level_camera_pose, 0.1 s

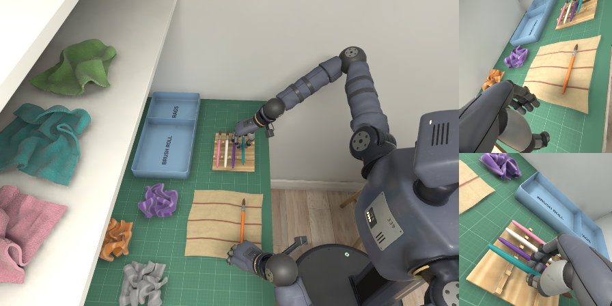R 58 999 847, 0 100 0, -100 0 4, 7, tips 15 36 124, 23 59 125, 7 59 125, -10 41 57, -22 41 52. L 59 936 346, 0 100 0, 68 0 -74, 45, tips 15 -17 124, 21 -77 126, 4 -77 125, -12 -78 122, -28 -80 109. Base. Camera 1840, 0 78 63, 100 0 0
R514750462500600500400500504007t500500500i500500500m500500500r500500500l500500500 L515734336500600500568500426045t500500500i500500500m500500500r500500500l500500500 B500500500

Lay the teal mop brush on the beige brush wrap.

R514747454500600500400500504000t501512496i499494498m500494498r500501499 Li500499500
